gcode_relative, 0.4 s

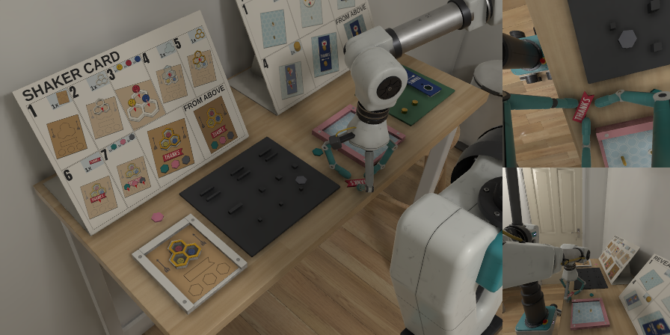R 354 -204 -21, 0 0 -100, 76 -65 0, 32, tips 0 -22 167, 20 12 167, -20 12 167. Camera -87 468 808, 54 -46 -71, -65 -76 0

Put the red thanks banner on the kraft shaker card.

G91 G1 X-0.1 Y0.0 Z0.0 A0.0 B0.0 C0.0 S22.4
M100 (thumb) 0.0 5.4 -0.2
M100 (index) -5.1 -3.5 -0.1
M100 (middle) 5.5 -2.7 0.0
